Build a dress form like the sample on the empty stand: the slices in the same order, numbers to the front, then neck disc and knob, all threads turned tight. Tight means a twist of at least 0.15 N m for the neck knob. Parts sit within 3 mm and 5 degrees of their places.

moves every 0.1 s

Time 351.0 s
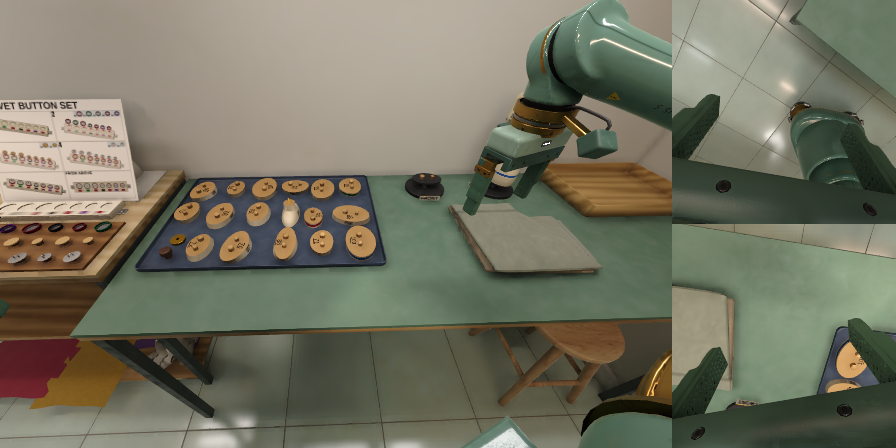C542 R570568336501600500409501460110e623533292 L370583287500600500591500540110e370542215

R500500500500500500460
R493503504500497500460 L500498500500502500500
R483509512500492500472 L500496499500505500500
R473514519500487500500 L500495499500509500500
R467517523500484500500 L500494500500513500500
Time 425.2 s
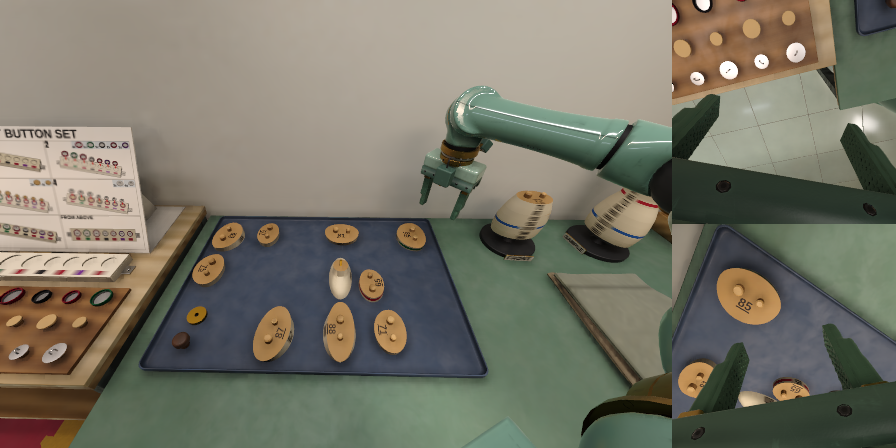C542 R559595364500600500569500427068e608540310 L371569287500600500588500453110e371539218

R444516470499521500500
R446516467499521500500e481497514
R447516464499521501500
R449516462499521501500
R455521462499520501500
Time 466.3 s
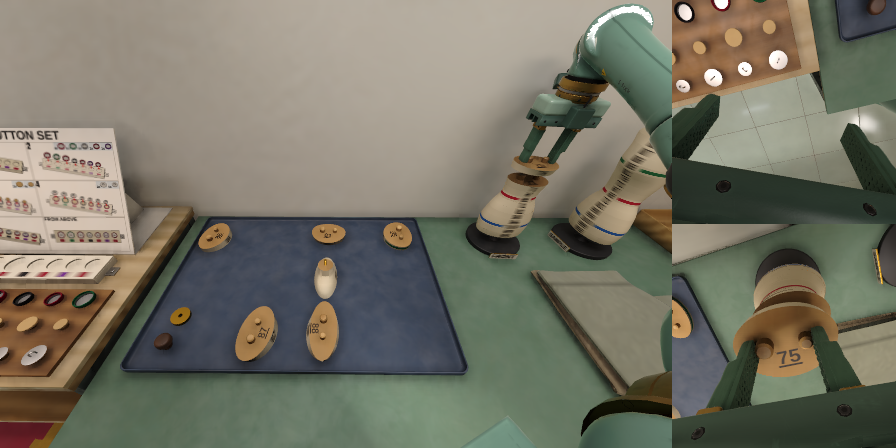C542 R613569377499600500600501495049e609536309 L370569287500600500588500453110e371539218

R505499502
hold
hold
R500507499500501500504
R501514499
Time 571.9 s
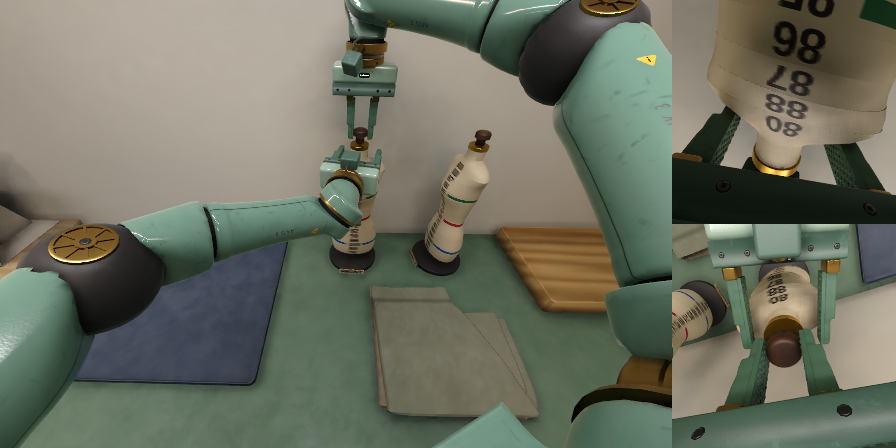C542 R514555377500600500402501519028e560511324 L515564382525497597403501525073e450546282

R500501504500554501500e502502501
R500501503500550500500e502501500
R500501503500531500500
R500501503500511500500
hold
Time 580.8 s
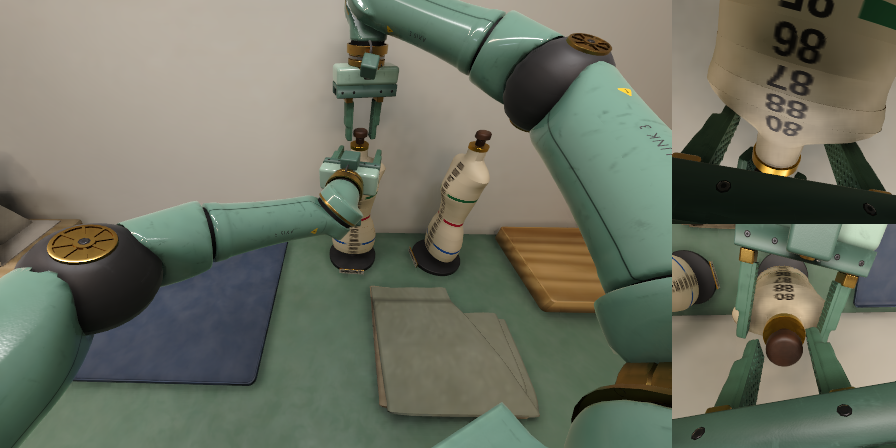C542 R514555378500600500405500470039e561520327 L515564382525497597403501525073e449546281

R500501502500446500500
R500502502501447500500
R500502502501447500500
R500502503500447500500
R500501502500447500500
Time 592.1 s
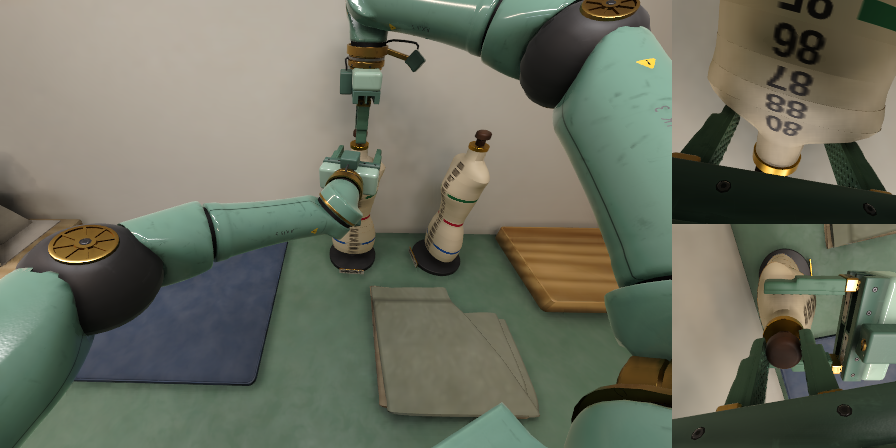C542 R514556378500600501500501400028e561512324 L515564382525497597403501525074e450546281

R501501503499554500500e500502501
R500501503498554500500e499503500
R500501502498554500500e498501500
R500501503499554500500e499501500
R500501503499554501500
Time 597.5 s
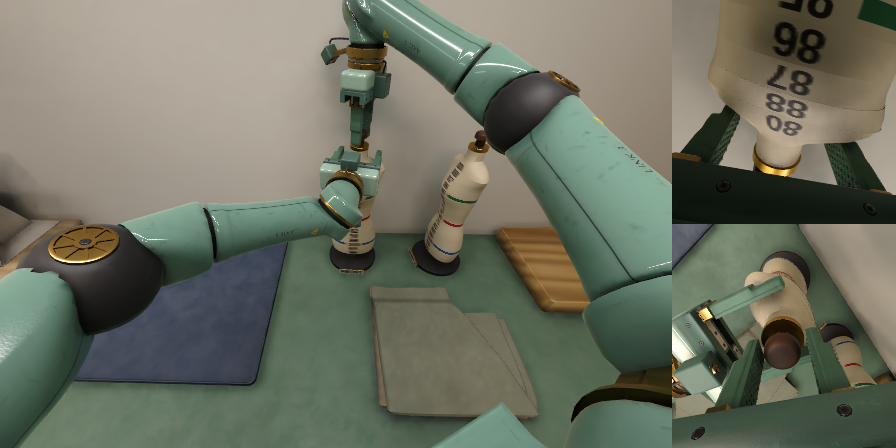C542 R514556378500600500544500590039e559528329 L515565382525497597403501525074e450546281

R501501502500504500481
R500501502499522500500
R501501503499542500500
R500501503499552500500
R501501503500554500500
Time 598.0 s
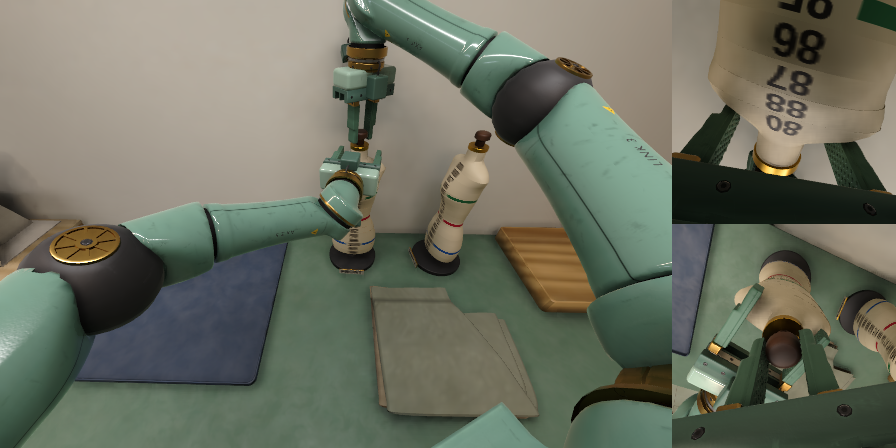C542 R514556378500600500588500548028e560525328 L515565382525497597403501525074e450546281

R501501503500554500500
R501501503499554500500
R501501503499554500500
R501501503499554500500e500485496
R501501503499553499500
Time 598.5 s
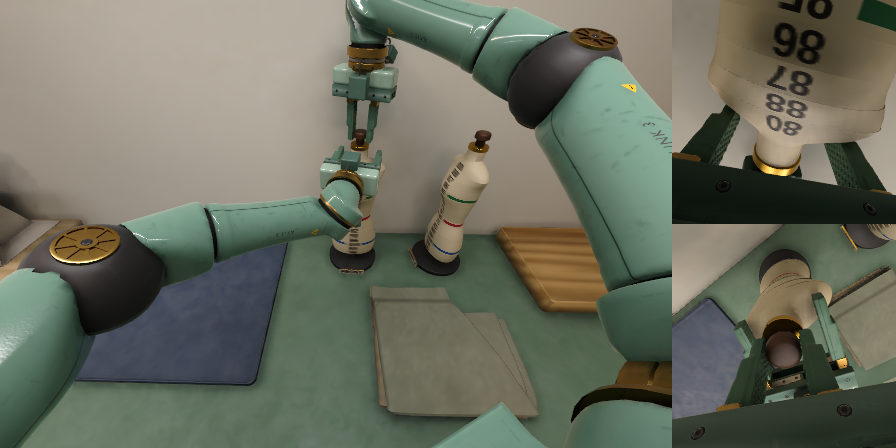C542 R514556377499600500588500453028e561518326 L515564382525497597403501525074e450546282

R501501503499553499500
R501501503499554499500
R501501503499554499500
R501501503499554499500
R501501503499554499500e498494497
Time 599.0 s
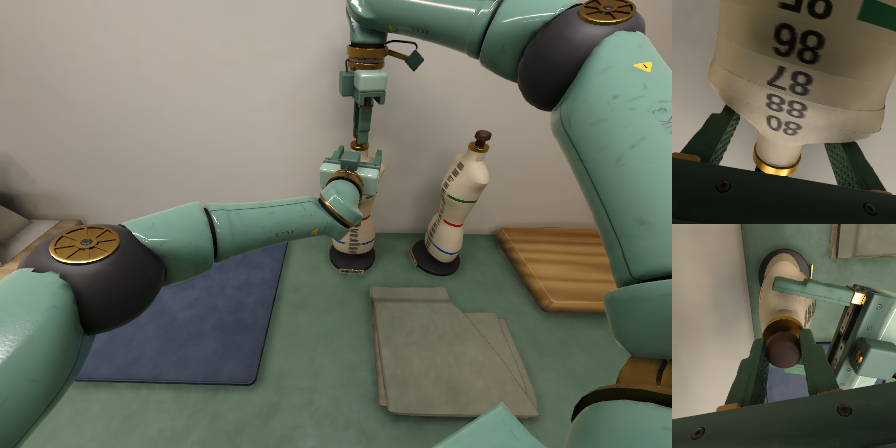C542 R514556378500600500509500400028e561513324 L515564382525497597403501525074e450546281

R501501503499554500500e499497499
R501501502499553500500e500501501
R501501502499553500500e500503502
R501501503499554500500
R501501503498554500500e497500500
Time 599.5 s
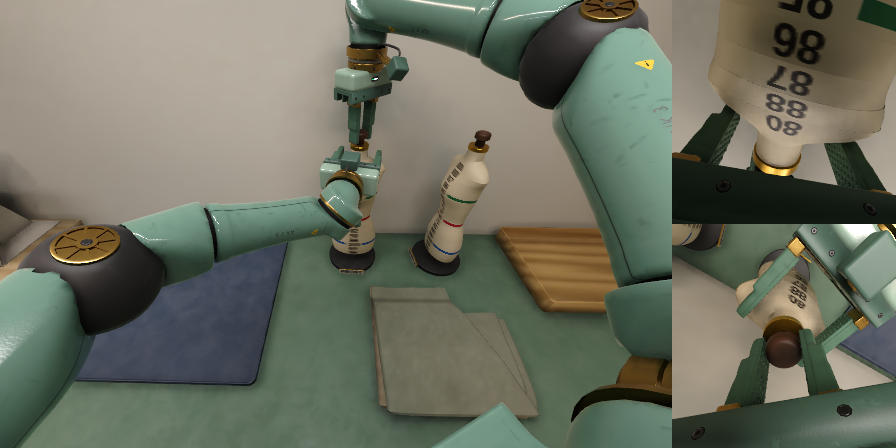C542 R514556378500600501421501438028e561512324 L515565382525497597403501525074e450546281

R501501502499554500500e499501501
R501501502499554501500e501500501
R501501503499554501500e501500500
R500501503499553501500e500502501
R500501503499553500500
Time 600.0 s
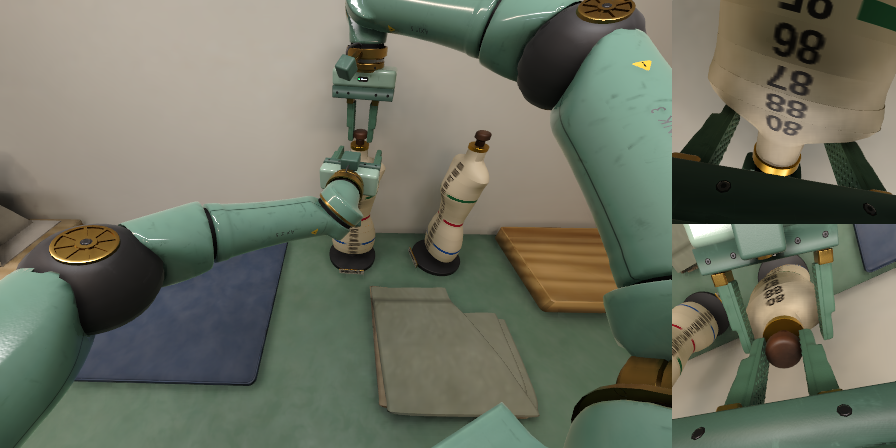C542 R514556378500600500403500522028e560513324 L515564382525497597403501525074e450546281

R500501503500554500500e501499499
R501501503500551500500e502502501
R501501503500532500500
hold
R500501503500503500500
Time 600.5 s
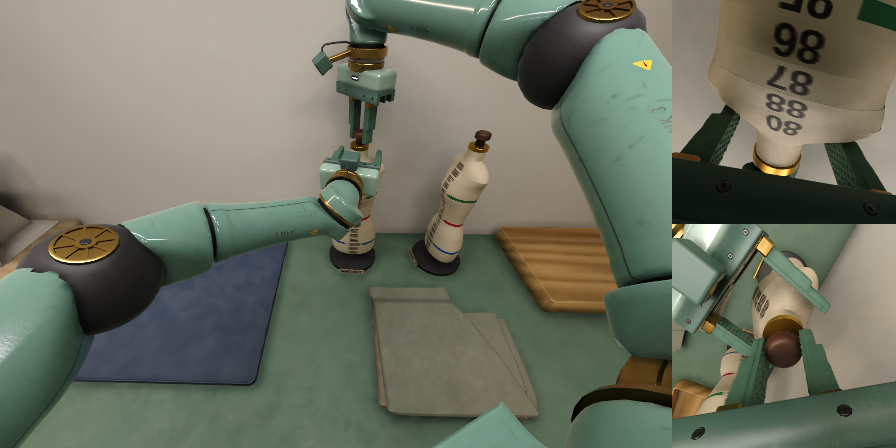C542 R514556378500600500438500578028e560512324 L515564382525497597403501525074e450546281

hold
hold
R500501502500500500540
hold
hold
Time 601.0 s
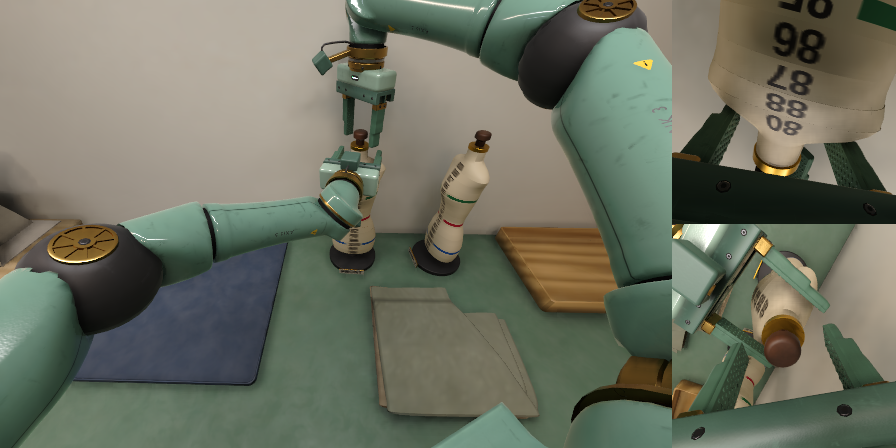C542 R514556378500600500438500579068e560512324 L515564381525497597403501525074e450546281

hold
R500499503
R500489502
R501478501 L502512501
R504470497 L502503501
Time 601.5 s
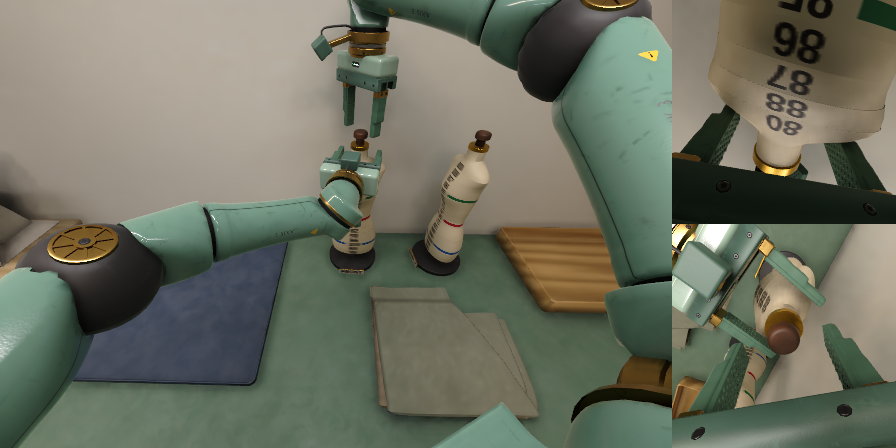C542 R514551377500600500438500579068e559510323 L515564381525498597403501525074e450546281

R509468493 L501494499
R516473483 L499487491
R522480473 L496484480
R524486469e541496491 L492489467
R522492474e537502492 L489494460
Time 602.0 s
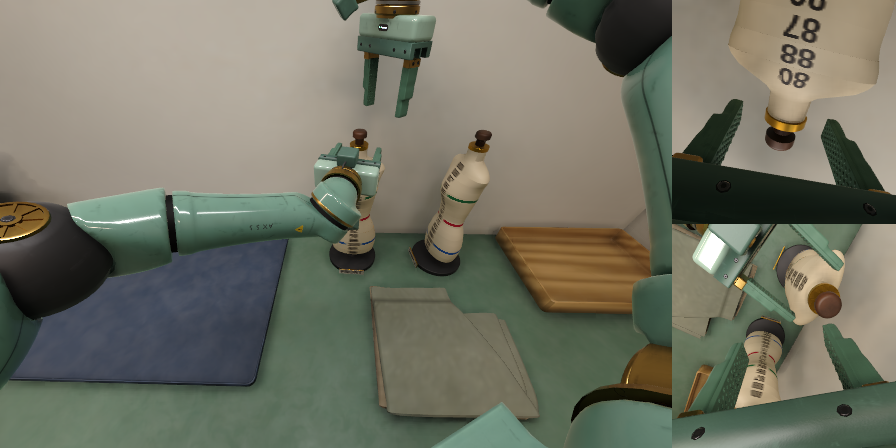C542 R524538366500600501438499579068e571504318 L512559371526500597403500526072e441540281

R514498486500501500500e522502495 L488497459
R505500495 L490499463
R500500499499500500500 L493499477
hold
L501500499
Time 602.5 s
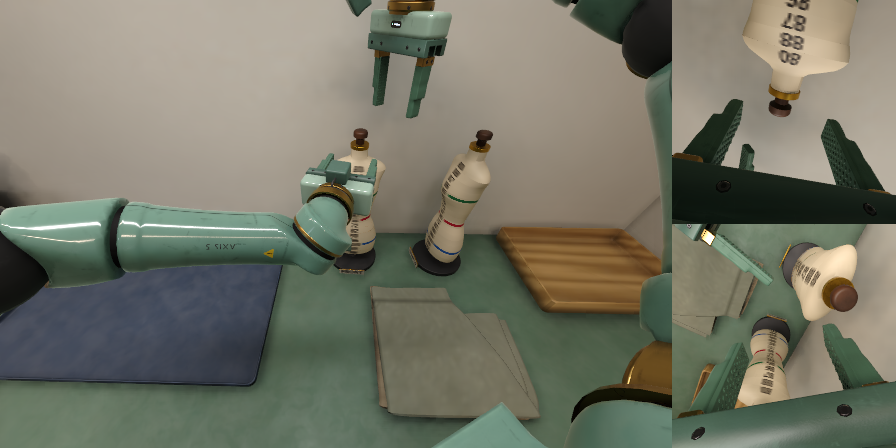C542 R527537363500600501439499579068e577504316 L509558358526500597403500526072e430539279

hold
L500500499
hold
R500500499
L500500499
hold
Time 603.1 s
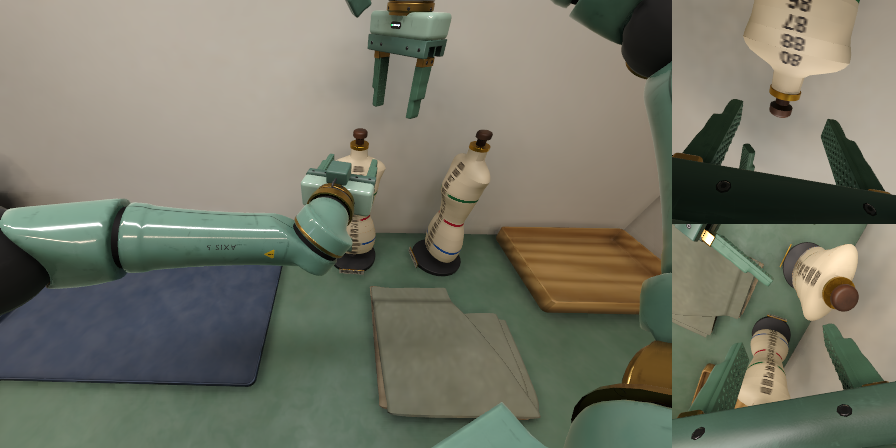C542 R527538363500600500439499579068e577504316 L509558358526500597403500526072e430539279

L499500499
hold
hold
hold
hold
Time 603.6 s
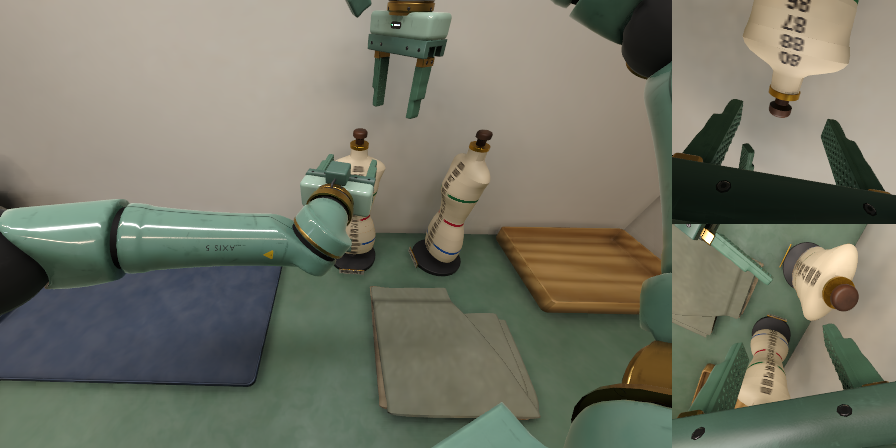C542 R527538363500600500439499579068e577504316 L509559358526500597403500526072e429539279

hold
hold
hold
hold
hold
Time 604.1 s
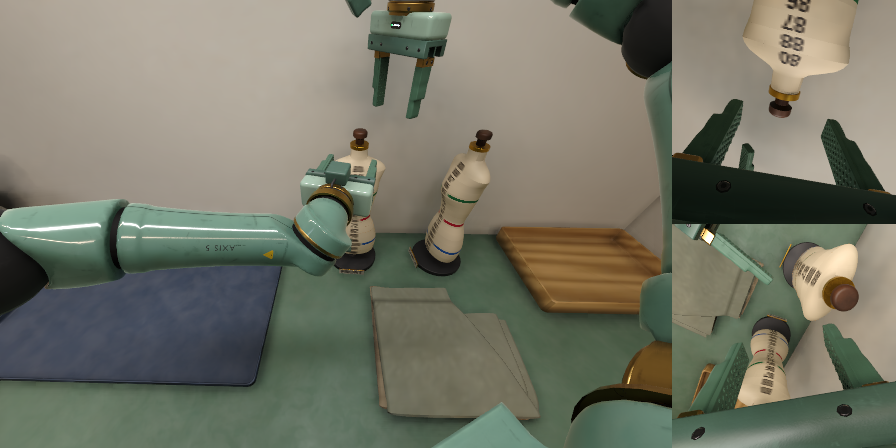C542 R527538363500600500439499579068e577504316 L509559358526500597403500526072e429539279

done
